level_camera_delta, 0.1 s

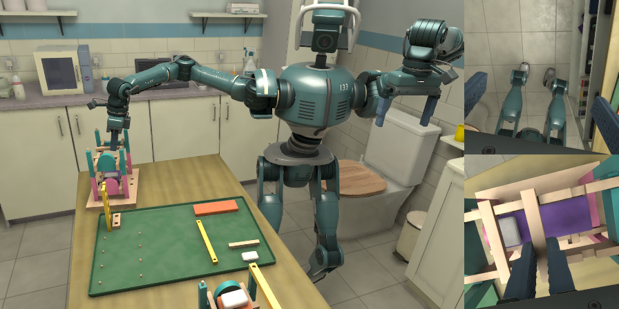R -396 510 1042, -20 98 -4, -19 0 98, 12. L 438 285 778, 0 100 0, -99 0 -11, 110. Base. Camera 691, 2 45 89, 100 -4 0

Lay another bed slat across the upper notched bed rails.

R500507500500500500496 L500500500 B500500500
